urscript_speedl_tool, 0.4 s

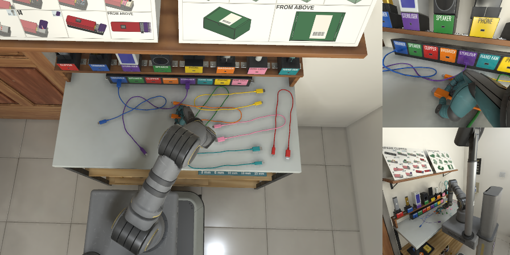R -66 1146 396, -62 78 9, 15 0 99, 6, tips 15 24 90, 15 50 91, 5 37 62. Base. Camera 1145, 0 96 29, 100 0 0

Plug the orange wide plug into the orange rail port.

speedl(in_tool([0.055, -0.013, -0.110, -0.18, 0.40, 0.16]), a=5)
rq_move(255)
set_thumb([0.000, 0.001, 0.001])
set_index([-0.001, 0.000, 0.002])
set_middle([0.000, 0.000, -0.007])
set_base([0.000, 0.000, 0.000])
